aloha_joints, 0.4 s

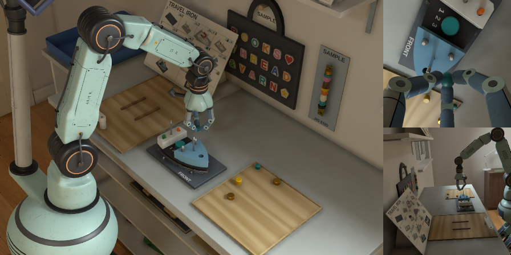R joints 11 6 113 2 52 -12, 388 -78 156, 0 0 -100, 100 0 0, 13, tips 0 -15 146, 14 8 146, -11 6 146. Torso joints 245. Base. Camera -560 -1107 1261, 52 58 -62, 75 -66 0
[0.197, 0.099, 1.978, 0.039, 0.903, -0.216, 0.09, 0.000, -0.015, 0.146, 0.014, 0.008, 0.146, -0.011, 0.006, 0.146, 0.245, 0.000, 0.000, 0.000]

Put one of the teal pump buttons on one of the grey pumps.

[0.172, 0.161, 2.026, 0.053, 0.797, -0.203, 0.00, 0.000, -0.009, 0.144, 0.006, 0.003, 0.142, -0.005, 0.003, 0.143, 0.245, 0.000, 0.000, 0.000]
